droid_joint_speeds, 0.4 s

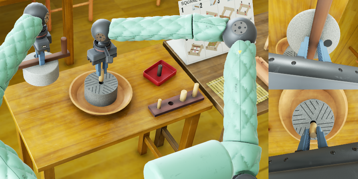R joints -51 144 53 96 119 -76 46, 818 -204 948, 0 0 -100, 0 100 0, 18. L joints 108 18 -92 69 104 -99 -45, 920 11 1028, 0 0 -100, 99 -12 0, 24. Torso joints 449. Camera -312 531 2189, 55 -45 -70, -57 -82 8

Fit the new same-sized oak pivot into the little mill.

[-0.02, 0.00, -0.01, 0.01, -0.02, 0.02, 0.01, 1.00, 0.00, 0.00, 0.00, 0.00, 0.00, 0.00, 0.00, 1.00, 0.000]
